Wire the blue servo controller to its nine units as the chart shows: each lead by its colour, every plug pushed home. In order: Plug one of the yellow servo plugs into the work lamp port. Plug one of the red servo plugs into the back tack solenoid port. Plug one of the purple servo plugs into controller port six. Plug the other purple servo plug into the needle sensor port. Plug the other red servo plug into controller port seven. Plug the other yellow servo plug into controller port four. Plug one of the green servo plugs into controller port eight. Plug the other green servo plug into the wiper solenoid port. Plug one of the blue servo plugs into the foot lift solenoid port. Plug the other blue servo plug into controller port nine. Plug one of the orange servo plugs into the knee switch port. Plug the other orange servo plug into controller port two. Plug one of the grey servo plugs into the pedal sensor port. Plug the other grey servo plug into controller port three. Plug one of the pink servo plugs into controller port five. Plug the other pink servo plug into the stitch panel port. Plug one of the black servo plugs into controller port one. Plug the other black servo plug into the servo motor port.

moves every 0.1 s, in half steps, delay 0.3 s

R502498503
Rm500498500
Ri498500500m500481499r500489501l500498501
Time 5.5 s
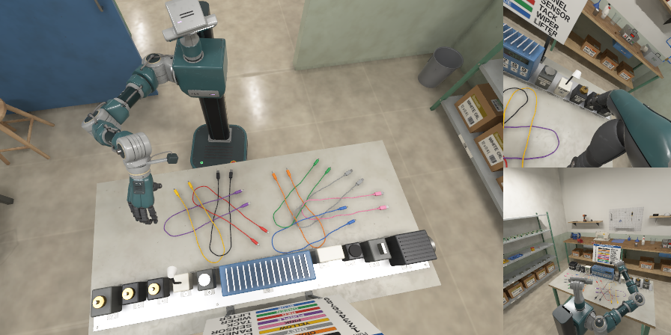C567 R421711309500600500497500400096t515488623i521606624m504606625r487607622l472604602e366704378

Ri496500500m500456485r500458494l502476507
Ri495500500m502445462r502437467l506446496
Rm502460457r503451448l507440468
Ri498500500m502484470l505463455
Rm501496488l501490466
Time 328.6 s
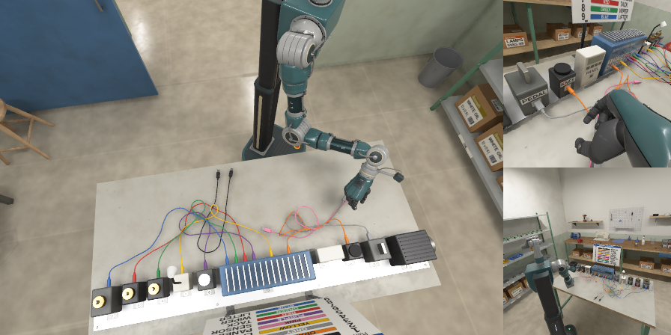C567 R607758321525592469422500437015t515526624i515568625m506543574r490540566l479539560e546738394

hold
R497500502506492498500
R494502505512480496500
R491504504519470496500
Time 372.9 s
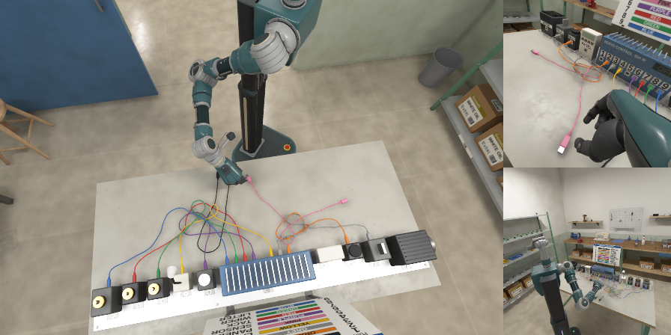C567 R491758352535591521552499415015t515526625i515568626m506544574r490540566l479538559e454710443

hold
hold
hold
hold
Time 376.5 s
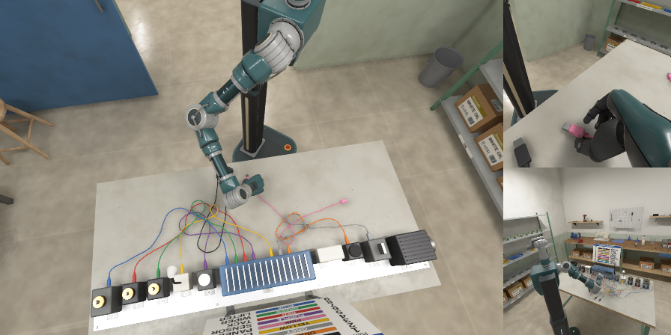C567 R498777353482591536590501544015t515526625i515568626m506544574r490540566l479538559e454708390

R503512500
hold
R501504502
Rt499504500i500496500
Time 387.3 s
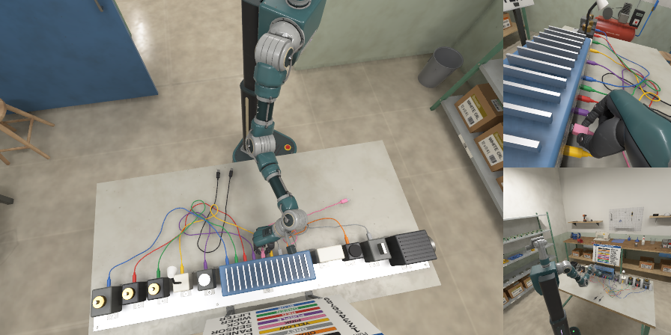C567 R510771276499591459400500502003t514534624i516558625m507545562r490543556l478542551e509730374

R504498482t512535483
R504498482
Rt510537481i508463479
hold
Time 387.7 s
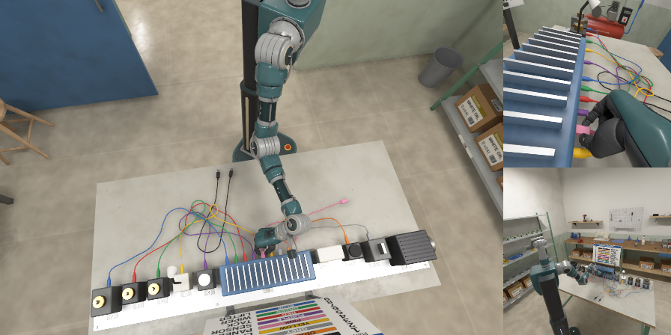C567 R510771275496592460400499510002t511536624i516559625m507545562r490543556l478542551e512729370

hold
hold
R502498496
R500498500e490498497
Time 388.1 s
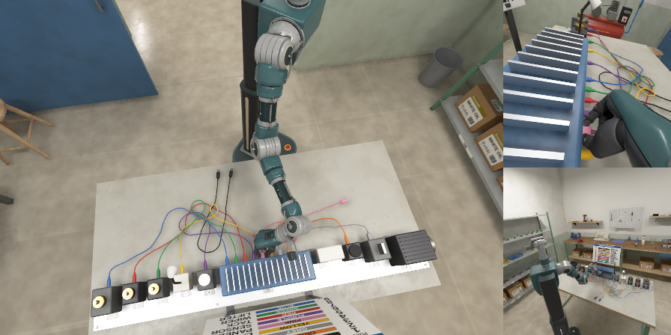C567 R510771273496591460401500510001t508537623i516559626m507545562r490543556l478542551e513728369

R498498504
R498500507t509528488i506470486
Rt503510497i502490497
Rt499500500i500501500
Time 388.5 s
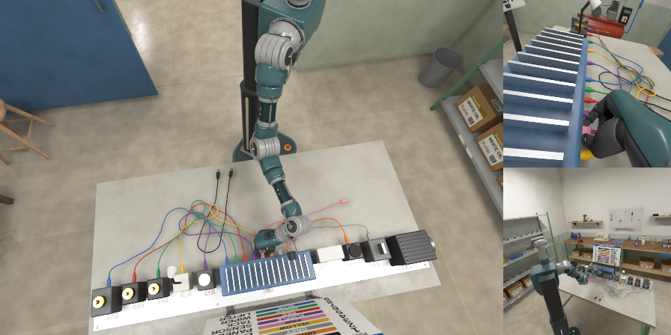C567 R510771273496591459401500510001t508536623i516559626m507545562r490543556l478542551e512728370

Rt499499500i499501500
Rt499499499i499501499
Rt500498499i500502499
Rt501495500i499504500m500500502r500499501l500499501
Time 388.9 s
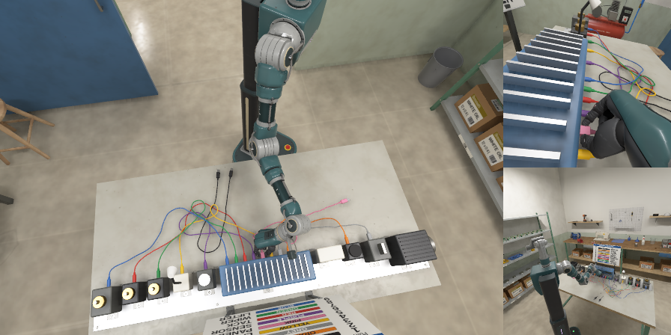C567 R510771274496591459400500510004t508535624i516561626m507545562r490543556l478542551e511729370

Rt504495501r500500503l500500503
R498494504t505497501i500501500m500499507r500499504l500499504
R498478514t504499501m500497506r500498507l501498506
R497460527502498499500t503499500m499499507
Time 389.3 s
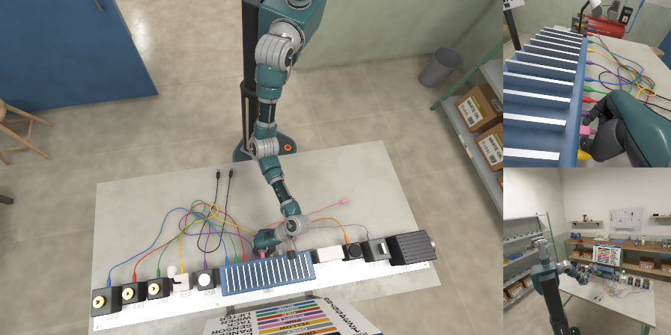C567 R510771274496591459400500510009t509531623i515565626m507545563r490543556l478542552e511729371

R505454546504490495500t502500500m499501504r500500503l500500502
R518458561507480490500t502498500i500502500m500501504r500500502l500500502
R541470562512466483500t501498500
R561482552516452478500t500498500m500500502e477512532
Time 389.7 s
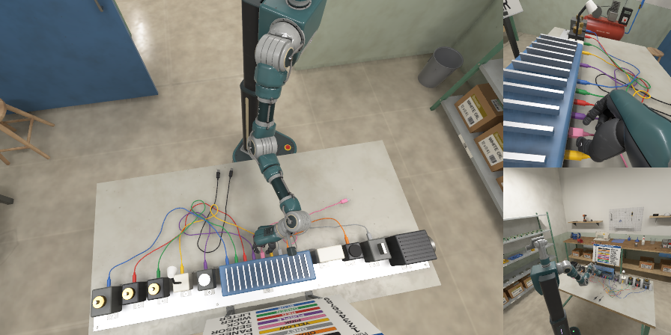C567 R510766277497591460400500508010t514529624i515565625m506543571r490541564l478540558e509730372

R575492544519444478500i500501500r500499501l501499501e478508521
R579494543520440480500t500499500e484504515
R583496545521438485500e489502508
R586496546519438488500e492500503
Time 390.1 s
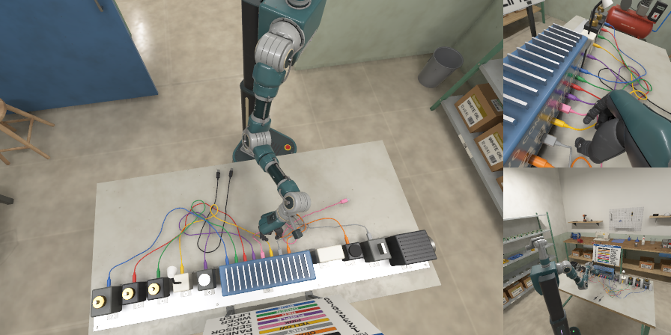C567 R520761289518594470403513482014t515527624i515567625m506544574r490541565l478540559e504734381

R587498547514438492500e494498499
R590498548511436494500
R594498550506436498500
R595498551500438500500
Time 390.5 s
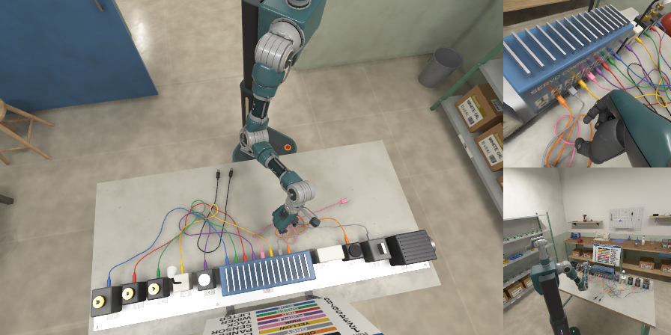C567 R539760299535594496421527446015t515526624i516567626m506544574r490540566l479539560e502735384

R594498552492440499500
R591500552488440497500
R589504553484442495500
R588508552481444492500e487502510
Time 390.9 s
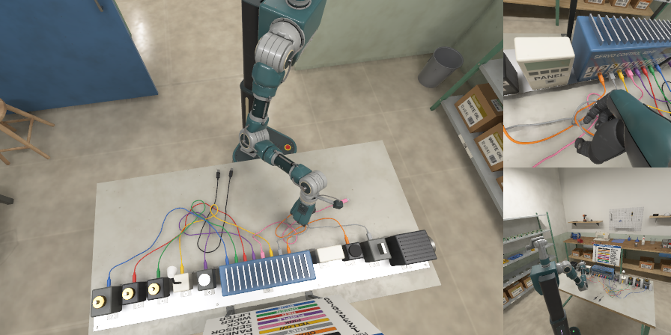C567 R558760310533593514452529417015t515526624i516567626m506544574r490540566l479539560e502734384

R585518551479448488500e482502513
R580524548476450485500
R569530543478454484500
R557534537481460482500
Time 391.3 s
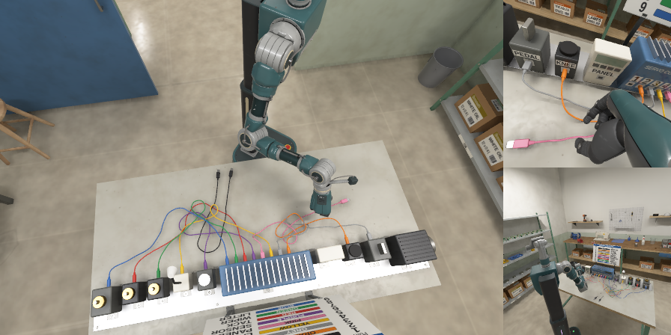C567 R577762321530594516492519402015t515526624i516567626m506544574r490540566l479539560e501735386

R544538529485470484500
R531542522490478487500
R517538512494488492500
R506530505
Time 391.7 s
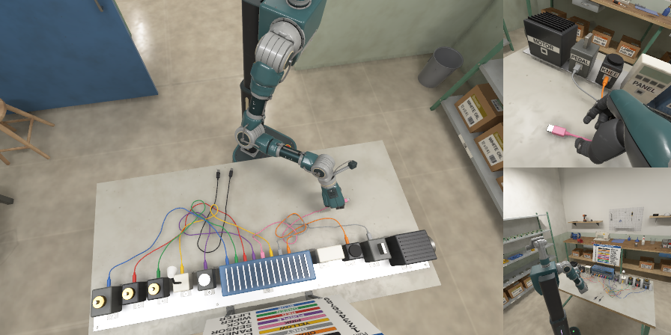C567 R591768329535593513524504403015t515526624i516567626m506544574r490540566l479539560e497736389

R501516502
hold
hold
hold
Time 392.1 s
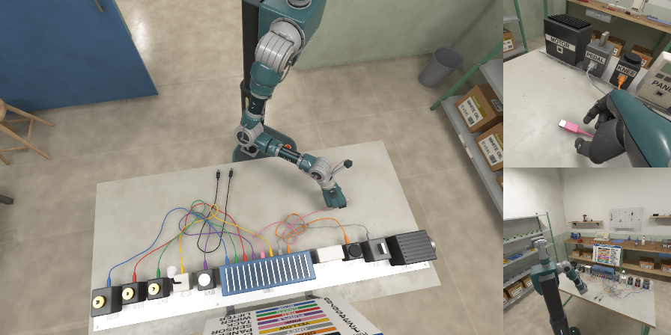C567 R595775331538591513532500405015t515526624i516567626m506544574r490540566l479539560e497736391

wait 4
R508502501500498500500
R518508501
R523510501500498500500
R520512503500498500500
R512512503
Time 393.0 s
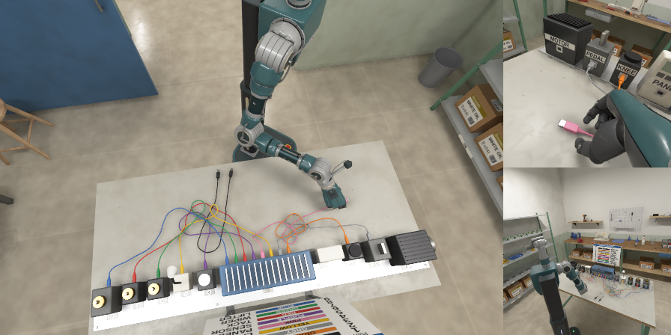C567 R595776330539591513532500405015t515526624i516567626m506544574r490540566l479539560e497736391

R504516502
R500514503
R500512503
R500508503
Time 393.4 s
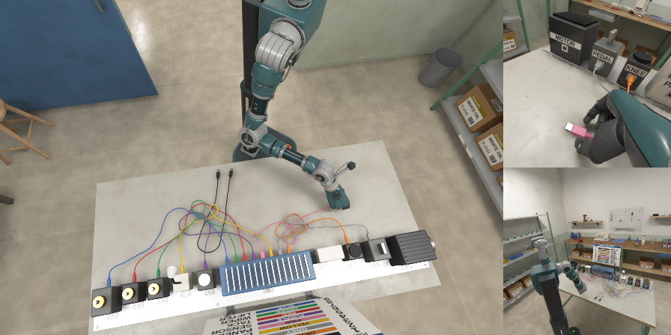C567 R599779330538591514533500406015t515526624i516567626m506544574r490540566l479539560e501737390

R500504503
hold
Rt500502500i500497500
Rt500504500i500495500
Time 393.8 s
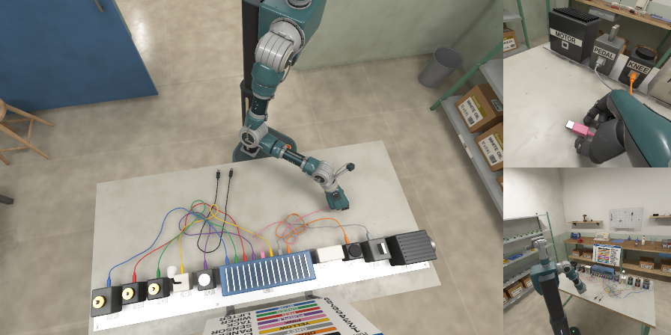C567 R599781330539591513533500406015t515526624i516567626m506544574r490540566l479539560e501737391

Ri500495500
Rt500504500i500495500
Rt499504500i500494500
Rt499505500i500494500
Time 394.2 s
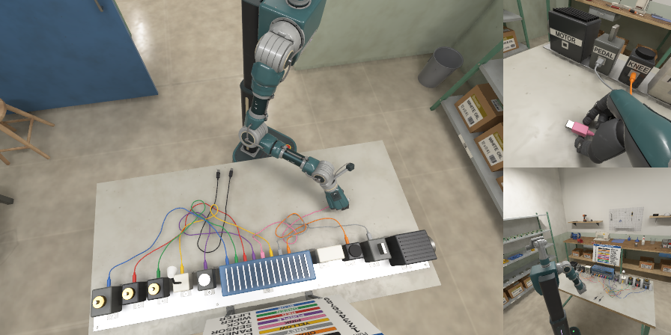C567 R599781330539591514533500406012t516527624i516564626m506544574r490540566l479539560e501737391

Rt499505500i500494500
Rt499503500
Rt500508498i502491497m500500499r500500499l500500499
Rt501516495i503485494m500500497r500500497l500500497
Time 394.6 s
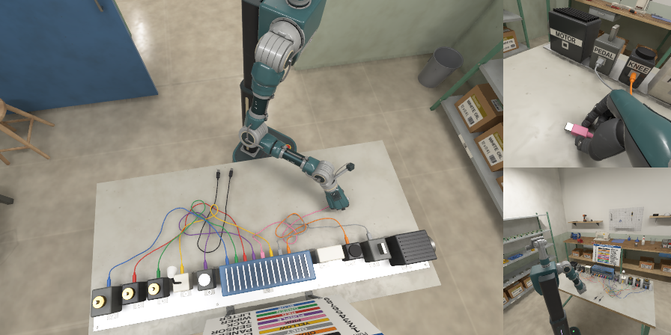C567 R599781330539591514533500406007t516529625i516558626m506544574r490540566l479539560e501737391

Rt501522492i504480491l501500497
Ri503482492m500500497r500500497
Rt501522492i501480491m500500497r500500497l501501497
Rm500500497
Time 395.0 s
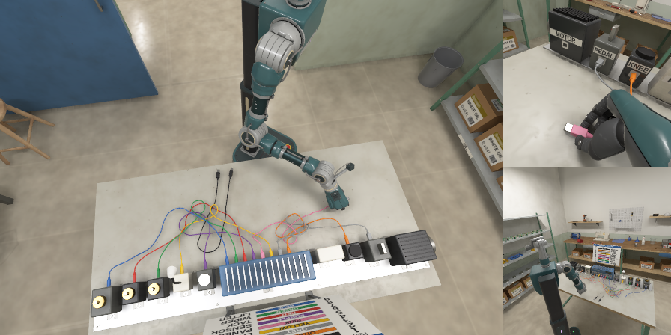C567 R599781330539591514533500406005t516530625i517556626m506544572r490540564l479539558e501737391

Rt502521493m500500497r500500497l500500498
Rt504520493i495479490m500500497r500501497l500500498
R498500501
R498494501t507520493m500500497r500501498l500501498
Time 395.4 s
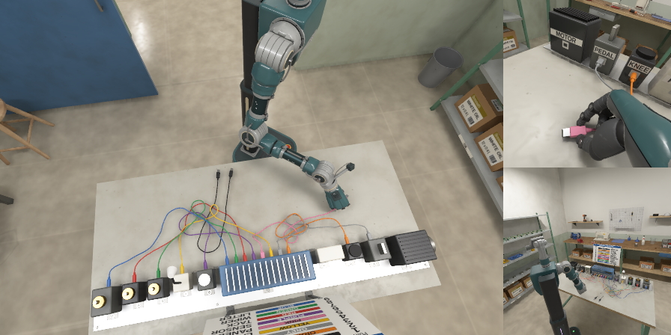C567 R599781331539591514533500406002t515532624i527555626m506544569r490540561l479540555e501737391

R497486502i504480492m500500497r500501498
R498476504t503517495i503485494l500501498
R498470504t500511497i502491497m500501498r500501499
R500468503i501491497r499501499l500501499
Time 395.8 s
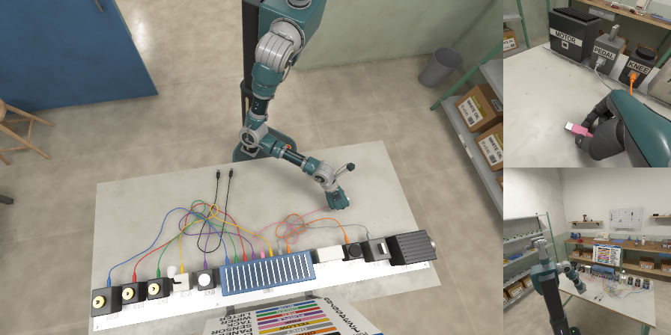C567 R599781330538591514533500406004t518531624i516556626m506544565r490541558l479540553e501737391

R500472500i501490497r499501499
R501478502t499510498r500501499
R500484503
hold
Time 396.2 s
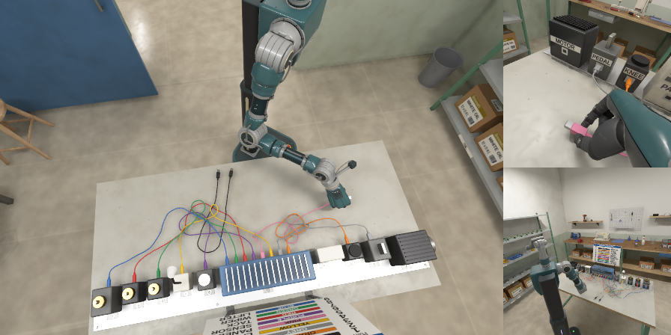C567 R599775330538591513533500406005t519531624i516557626m506545563r490542556l478541551e501737390

hold
hold
R492490496500510500500
R483478490500520500500
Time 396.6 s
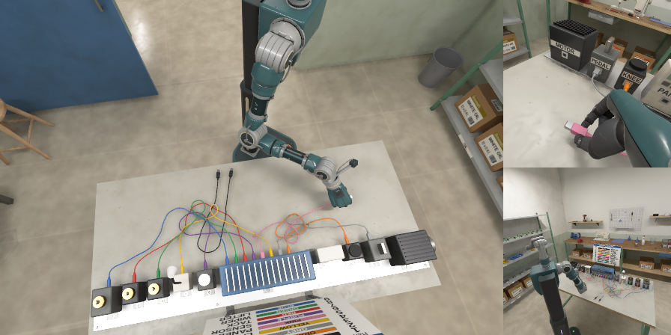C567 R599772330538591513533500406005t518531625i516557626m506545563r490543556l478541551e501737389

R475466486500534500500
R470460483500542500500e520512527
R465456479500548500500t499511497i502488496e529512526
R462456476500552500500t499513496i502486495e538512524
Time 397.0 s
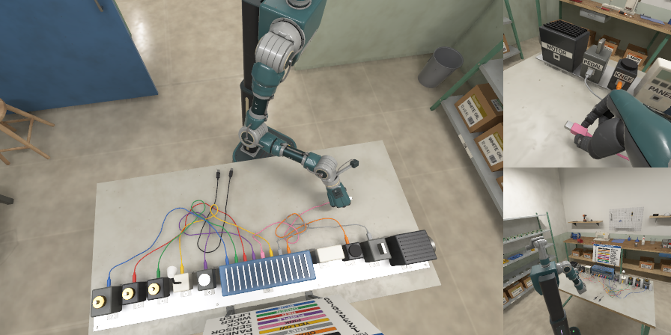C567 R597770329540591510524500403005t518531625i516557626m506545563r490543556l478541551e501737391

R462458476500554500500t499515495i503484494e545510521
R464462475500556503500t500517495i503482493e538504501
R464472475500556503500t501519494i504480492e530498487
R463482473500554500500t501521493i504478491e532498486
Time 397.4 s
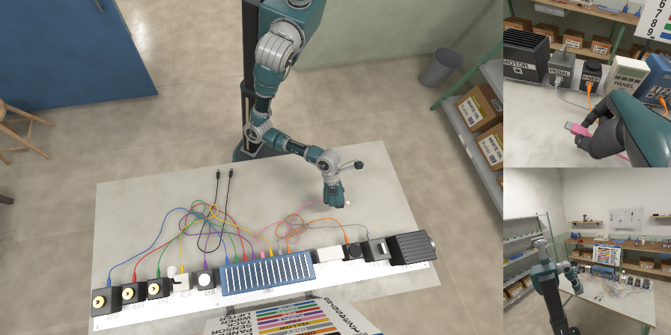C567 R590761323541591496489500401005t517531625i516557626m506545563r490543556l478541551e507740397

R464496475500554500500i502478490e526496481
R464508475500554500500t503520493e526496481
R465520473498554501500e533496488
R465530473501554502500t505518494i500481492e534496485
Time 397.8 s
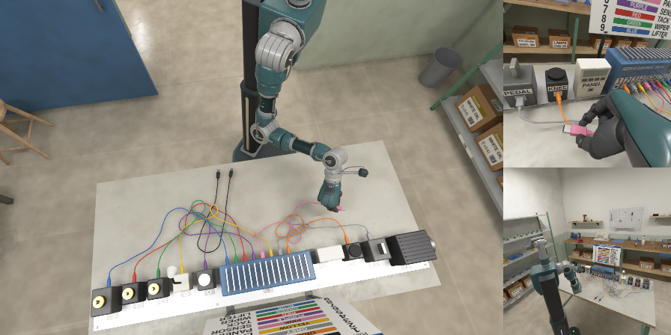C567 R582756316536591481452501412004t515532625i520557626m506545563r490543556l478541551e513740397

R467530475501554502500t505516495i499483493e529492476
R465528473500554500500t504514496i497485494e534490475
R467524475500550500500t504510497i496489496
R471522477500544500500i500490496
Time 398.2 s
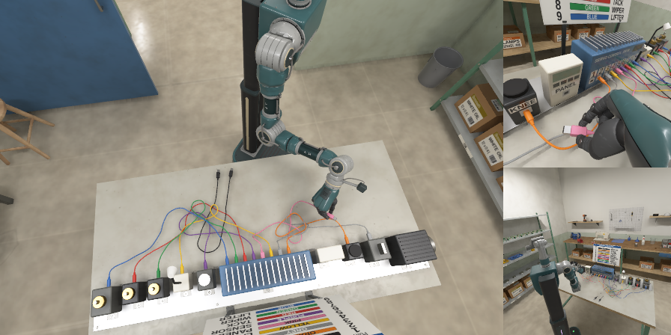C567 R574761310526591469422501438004t515532625i522556626m506545563r490543556l478541551e519740394

R478522474500536500500
R486524471500528500500t500511497
R493522473501516502500
R497518480
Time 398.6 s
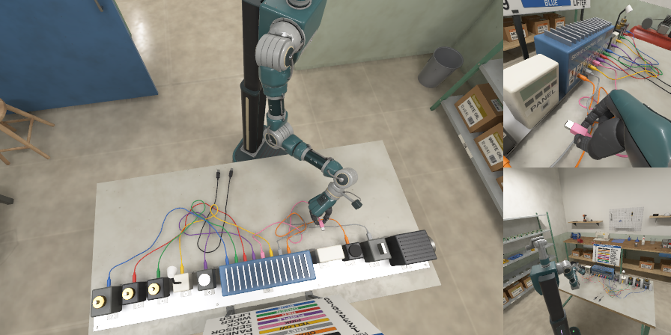C567 R567766304514591462405501468005t519531625i516557626m506545563r490543556l478541551e527738390

R500510490
hold
hold
Rt499510497
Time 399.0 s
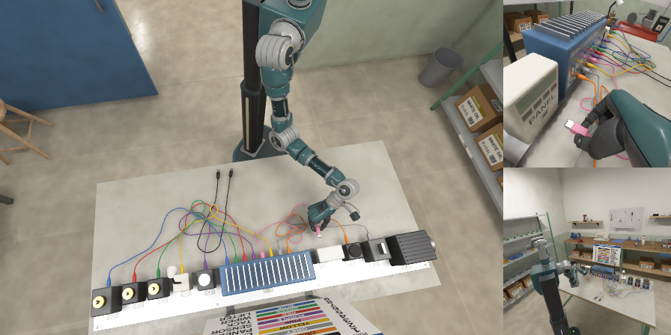C567 R566771298509592461403500477005t519531625i516557626m506545563r490543556l478541551e532736386

R498498501
R500498493497498500500
R502496483497496500500
R505496476
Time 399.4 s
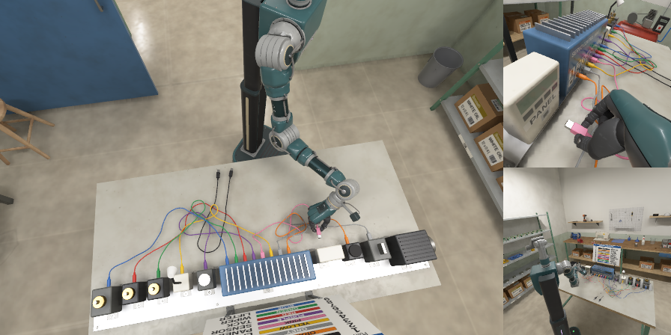C567 R566771298509592461403500477005t518531625i516557626m506545563r490543556l478541551e532735386

R504496472500496500500
R503498470500494500500
R504496472
R503498480t499511497
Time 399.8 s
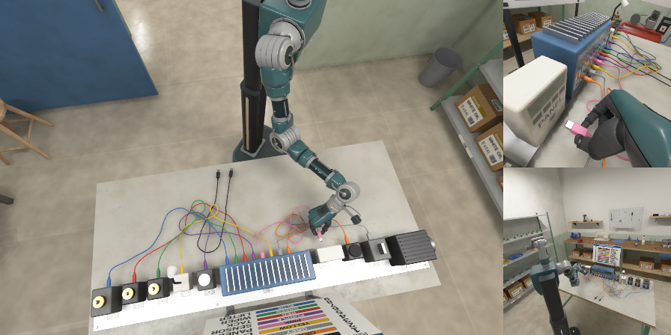C567 R567771294510591461403500475005t518531625i516557626m506545563r490543556l478541551e533734384

R502496489
R501498494497500500500
R501498494
R502498496
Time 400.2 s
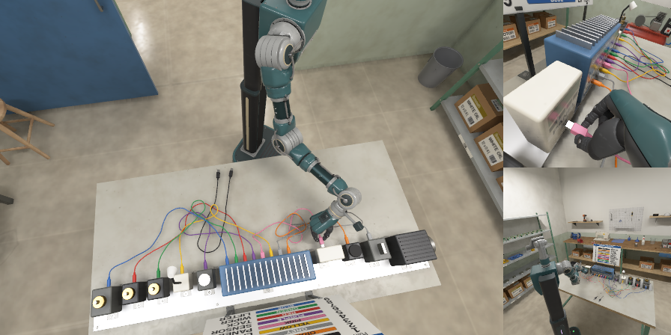C567 R568771289511591461404500473005t517531625i516557626m506545563r490543556l478541551e535732380

R502496496
Rt501512497i502487496
Rt502514496i503485495
Rt502516495i503483493
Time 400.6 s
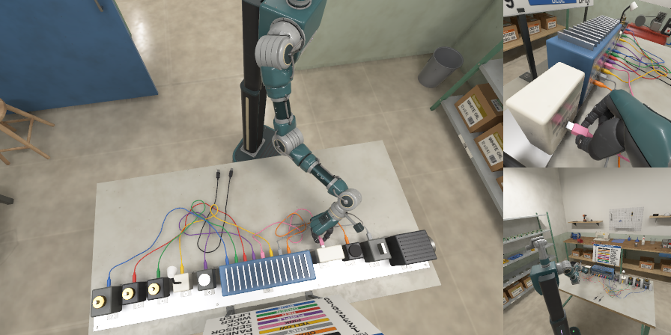C567 R568771288511591460404500473005t516531624i516557626m506545563r490543556l478541551e535731379

Rt503517494i504480492
Rt503520493i504478491
R501498504
R498498511i501477490
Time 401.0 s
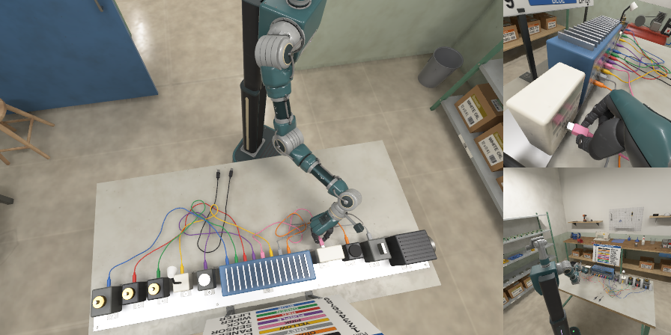C567 R568771287511591460404500473004t515532624i516557626m506545563r490543556l478541551e535731379

R496498518t505517495i504481493
R494496519t503511497i502487495
Rt503509498i501489496
hold
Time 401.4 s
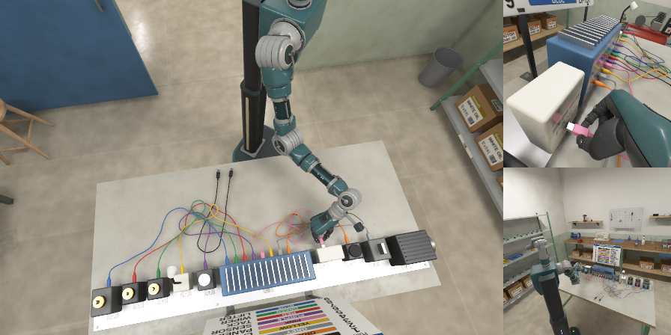C567 R568771288511591460404500473004t515532624i516557626m506545563r490543556l478541551e535732379

Rt502511497
Ri501490497
hold
hold
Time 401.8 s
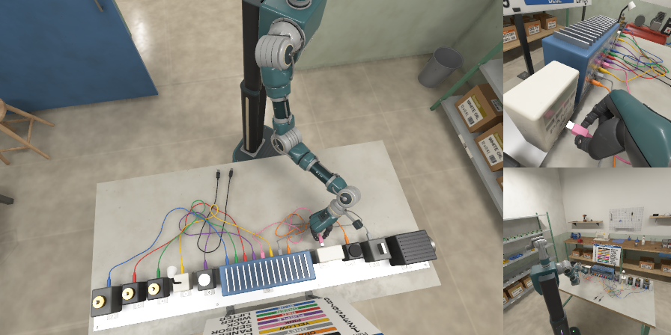C567 R568771290511591460404500473006t517530625i516557626m506545563r490543556l478541551e534733381

hold
hold
hold
hold
